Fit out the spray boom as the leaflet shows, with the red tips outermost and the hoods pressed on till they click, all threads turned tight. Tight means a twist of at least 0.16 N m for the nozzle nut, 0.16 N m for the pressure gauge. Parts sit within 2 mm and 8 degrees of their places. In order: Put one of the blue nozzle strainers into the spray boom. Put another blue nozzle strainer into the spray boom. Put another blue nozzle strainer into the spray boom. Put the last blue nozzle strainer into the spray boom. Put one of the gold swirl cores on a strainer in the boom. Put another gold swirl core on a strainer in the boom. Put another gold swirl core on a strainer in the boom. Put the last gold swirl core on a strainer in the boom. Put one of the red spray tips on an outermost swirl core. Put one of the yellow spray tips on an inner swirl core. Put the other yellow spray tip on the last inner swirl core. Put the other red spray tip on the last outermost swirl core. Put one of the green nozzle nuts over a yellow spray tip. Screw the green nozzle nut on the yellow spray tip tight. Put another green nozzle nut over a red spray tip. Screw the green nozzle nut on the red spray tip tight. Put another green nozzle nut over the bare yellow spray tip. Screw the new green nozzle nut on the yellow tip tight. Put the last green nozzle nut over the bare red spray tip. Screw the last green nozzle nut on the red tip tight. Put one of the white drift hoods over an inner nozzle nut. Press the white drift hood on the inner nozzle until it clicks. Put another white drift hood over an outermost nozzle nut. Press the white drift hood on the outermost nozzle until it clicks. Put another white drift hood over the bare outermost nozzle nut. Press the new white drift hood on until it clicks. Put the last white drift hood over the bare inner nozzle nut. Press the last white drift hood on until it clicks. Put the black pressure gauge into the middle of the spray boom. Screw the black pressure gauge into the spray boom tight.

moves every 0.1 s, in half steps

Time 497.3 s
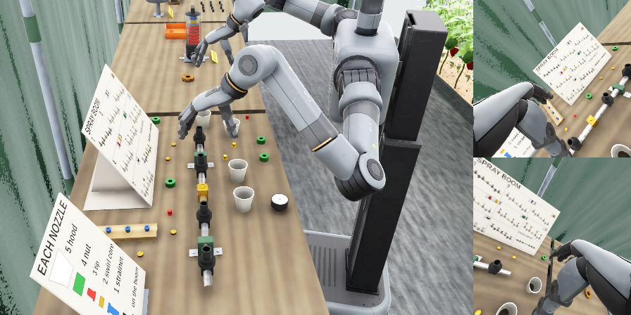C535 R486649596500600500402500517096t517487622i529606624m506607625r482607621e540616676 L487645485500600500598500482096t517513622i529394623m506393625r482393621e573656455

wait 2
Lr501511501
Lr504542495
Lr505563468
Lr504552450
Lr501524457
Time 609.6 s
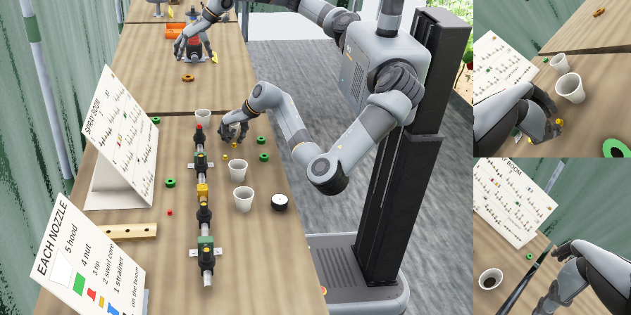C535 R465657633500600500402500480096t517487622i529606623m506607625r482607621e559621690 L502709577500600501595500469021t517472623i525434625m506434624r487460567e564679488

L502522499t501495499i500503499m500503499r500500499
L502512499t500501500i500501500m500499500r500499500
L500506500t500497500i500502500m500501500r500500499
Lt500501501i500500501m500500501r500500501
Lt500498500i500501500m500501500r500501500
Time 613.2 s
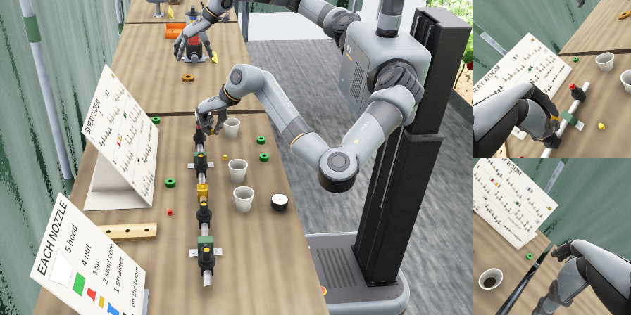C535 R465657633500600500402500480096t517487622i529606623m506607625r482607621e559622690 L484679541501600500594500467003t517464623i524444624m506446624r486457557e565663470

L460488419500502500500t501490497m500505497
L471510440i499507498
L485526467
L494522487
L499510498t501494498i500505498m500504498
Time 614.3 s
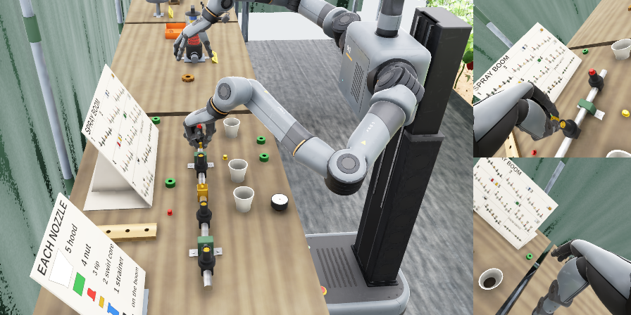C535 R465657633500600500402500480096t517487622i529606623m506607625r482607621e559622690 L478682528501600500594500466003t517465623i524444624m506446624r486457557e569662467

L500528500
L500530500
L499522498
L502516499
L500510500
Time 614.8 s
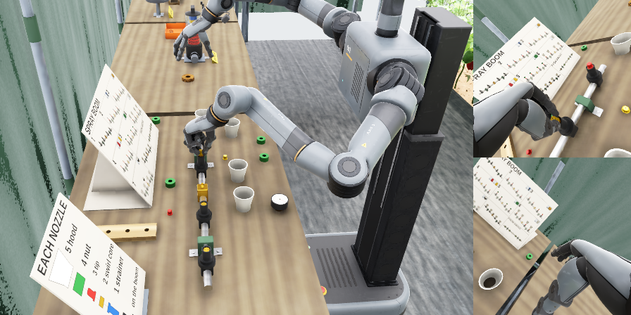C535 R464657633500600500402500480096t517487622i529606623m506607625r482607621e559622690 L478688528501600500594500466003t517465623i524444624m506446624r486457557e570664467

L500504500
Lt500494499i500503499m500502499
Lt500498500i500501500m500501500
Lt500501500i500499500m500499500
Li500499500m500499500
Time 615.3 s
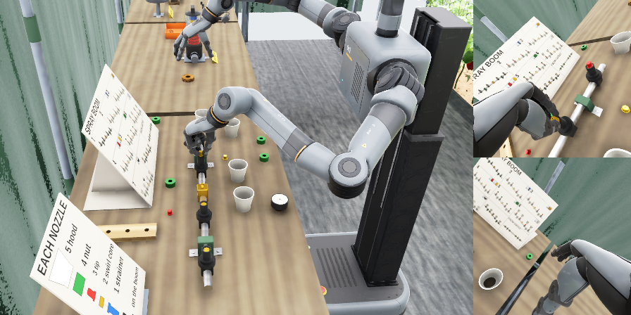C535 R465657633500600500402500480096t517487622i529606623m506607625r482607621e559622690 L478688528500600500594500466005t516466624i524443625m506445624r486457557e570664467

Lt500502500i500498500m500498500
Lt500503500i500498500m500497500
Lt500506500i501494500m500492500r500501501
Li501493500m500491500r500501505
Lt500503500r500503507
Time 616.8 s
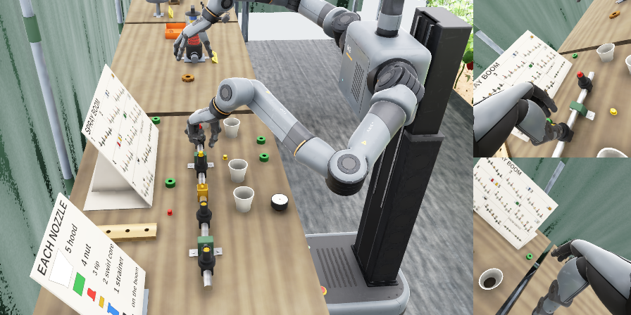C535 R465657633500600500402500480096t517487622i529606623m506607625r482607621e559621690 L481683534500600501588500453026t517475624i525432625m506432624r487460567e569662467

L530502551500534500500
L530506551500534500500
L529512549502534499500
L529518549502534499500
L529528549500532500500
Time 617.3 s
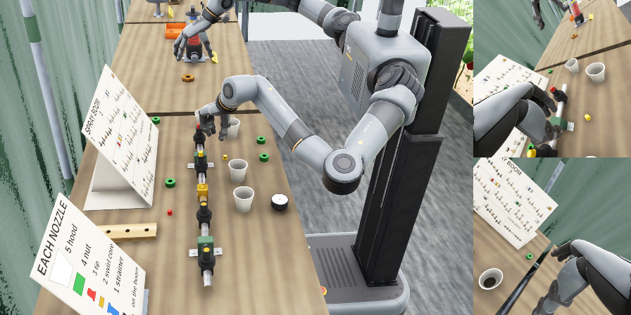C535 R465657633500600500402500480096t517487622i529606623m506607625r482607621e559621690 L489685547500600501569501428026t517475624i525432625m506432624r487460567e567663469

L529540549500532500500
L526558544500530500500
L520570533500524500500
L513562519502514499500
L504544507
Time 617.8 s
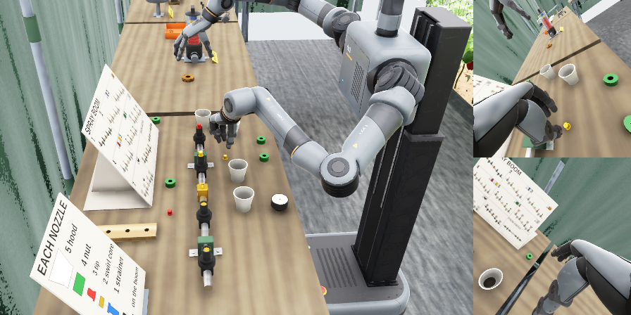C535 R464657633500600500402500480096t517487622i529606623m506607625r482607621e559621690 L495700558500600501550501413026t517475624i525432625m506432624r487460567e567669473

L503526501
L503512501500500500500
L500504500
hold
hold
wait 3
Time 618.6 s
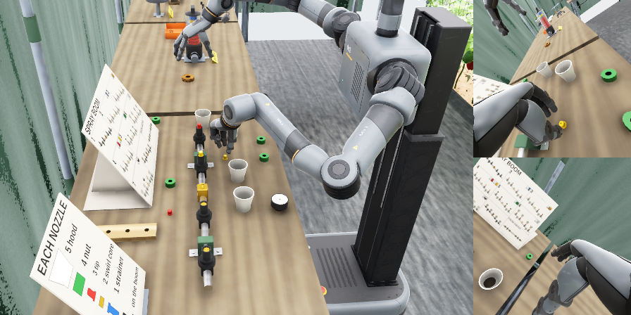C535 R465657633500600500402500480096t517487622i529606623m506607625r482607621e559621690 L495704558500600501550501413026t517475624i525432625m506432624r487460567e568670473

L500516500t500496500i500503500m500502500
L498530501t500497500i500501500m500501500
L498536501t501493498i500503499m500502499r500500499
L500532500t500498500i500503500m500503500r500500501
L502524499t500497500i500502500m500501500r500500499
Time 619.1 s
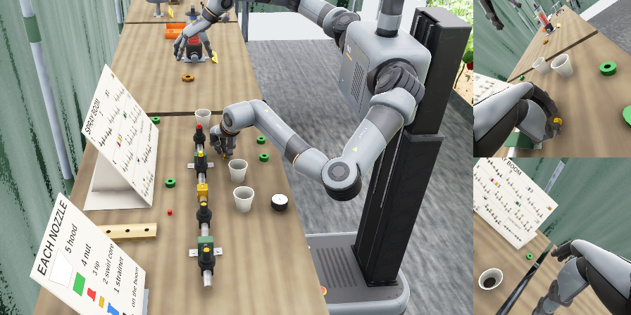C535 R464657633500600500402500480096t517487622i529606623m506607625r482607621e559621690 L495711558500600501550501413018t517469623i525435624m506434624r487460566e569673474

L502514499t500494499i500503500m500503500r500500497
Lt500501500i500499500m500499500r500499500
Li500500501m500501500r500500501
Lt500501501i500502500m500502500
Lt500498501i500505500m500504501
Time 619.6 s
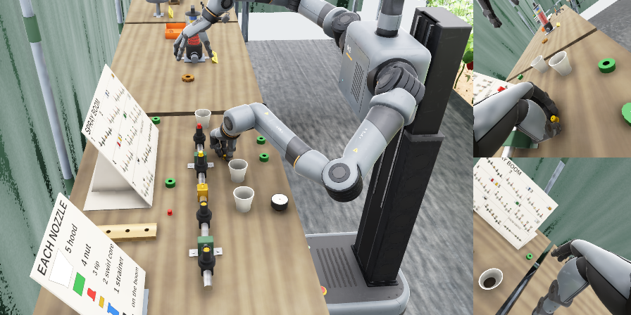C535 R465657633500600500402500480096t517487622i529606623m506607625r482607621e559621690 L495713558500600501550501413017t517469623i525436625m506436624r487460566e570673474

Lt500496500i499506499m500504500
Lt500495500i500505500m500505500
Lt500495500i500505500m500505500
Li500504500m500505500
Lt500501500i500500499m500505500
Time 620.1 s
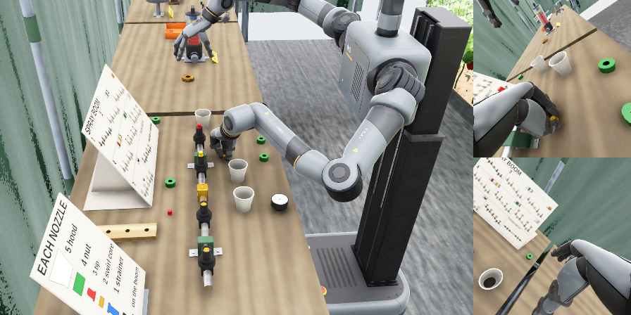C535 R465657633500600500402500480096t517487622i529606623m506607625r482607621e559621690 L495712558500600501550501413005t517464624i524443625m506443625r487460566e570673474

Lt500498499i500502499m500501499
Lt501492498i500504499m500501499r500500499
Lt501488497i500505499m500502498r500500497
Lt501490497
Lm500504498r500500497
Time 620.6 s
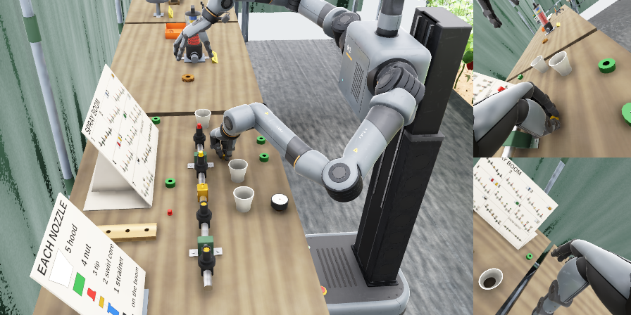C535 R465657633500600500402500480096t517487622i529606623m506607625r482607621e559621690 L495712558500600501550501413003t517463624i524443625m506443625r487460564e570673474

Li500505498m500505498r500500497
Lr500500497
hold
L500498500r500500497
L500488500
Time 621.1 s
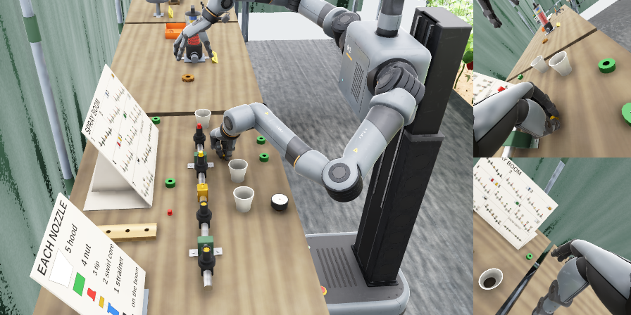C535 R465657633500600500402500480096t517487622i529606623m506607625r482607621e559621690 L495712558500600501550501413003t517463623i524444624m506443625r487460560e570673474

L499474498
L498452494r500499498
L497434486
L495424468
L495422449r500499499
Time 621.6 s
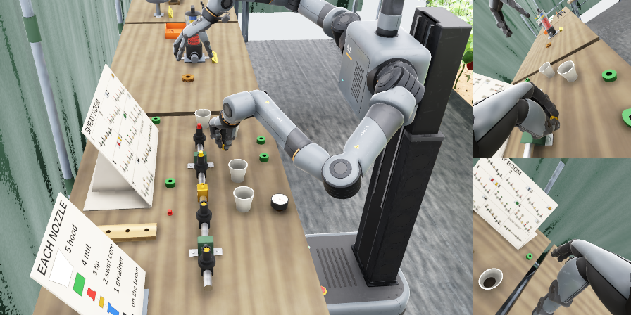C535 R464657633500600500402500480096t517487622i529606623m506607625r482607621e559621690 L495699554500600501550501413003t517463623i524444624m506443625r487459557e568668471

L491430431500498500500t501491497i500505498r500498499
L489444419t501490497i499506499m500505498
L489456413t501489496i499506498m500506497
L488464409500498500500t501489497
L487472405t501493498i500505498m500504498
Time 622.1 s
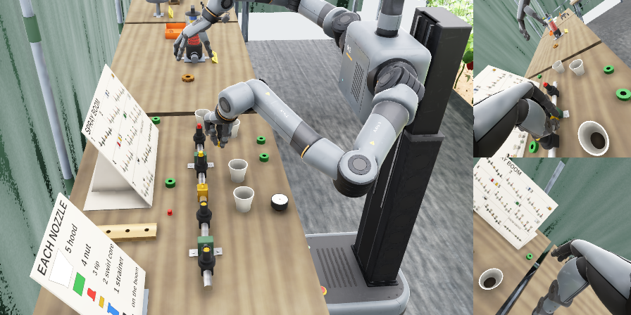C535 R465657633500600500402500480096t517487622i529606623m506607625r482607621e559621690 L492684532499600501551501414003t516462623i524444625m506443625r486457556e574659462

L487478405
L489482405499498498500t501492498
L488486403
L488490403500498500500
L487494401
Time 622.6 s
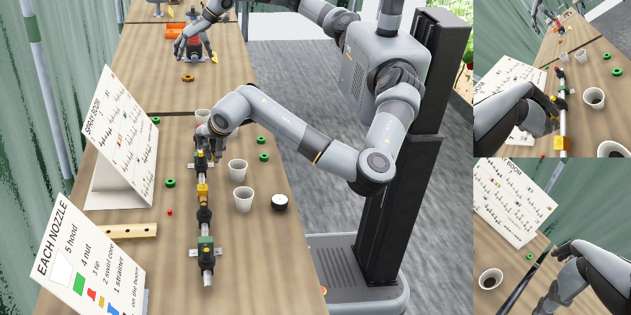C535 R465657633500600500402500480096t517487622i529606623m506607625r482607621e559621690 L488679506500600501552501415003t516463624i524444625m506443625r486457556e580654457

L487496401498498501500
L488500403
L489504405499498498500
L488506409
L491506429500498500500
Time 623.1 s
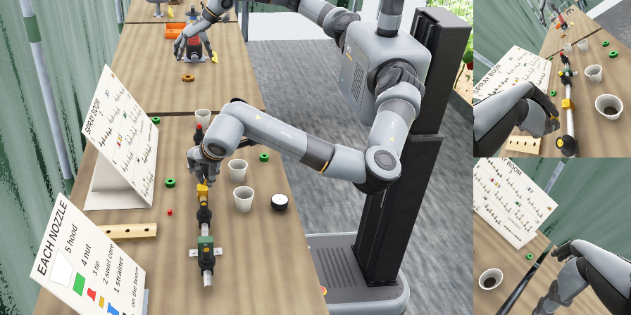C535 R465657633500600500402500480096t517487622i529606623m506607625r482607621e559621690 L485680479500600502553501415003t516463624i524444625m506443625r486457556e581651455

L495508453498498501500
L499508477t502492497i500504499
L500508494
hold
Li500505498
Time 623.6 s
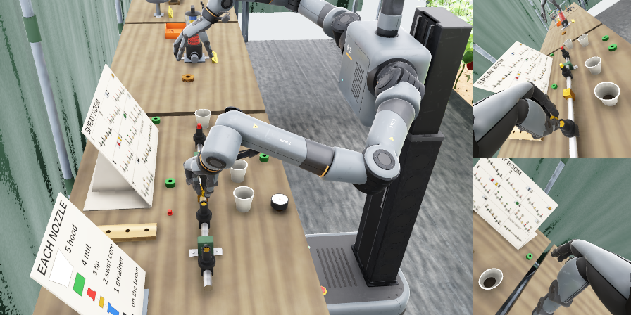C535 R465657633500600500402500480096t517487622i529606623m506607625r482607621e559621690 L484682473500600501554501416003t517463623i524443625m506443625r486457556e581651456

hold
hold
hold
L498512501
L498526501
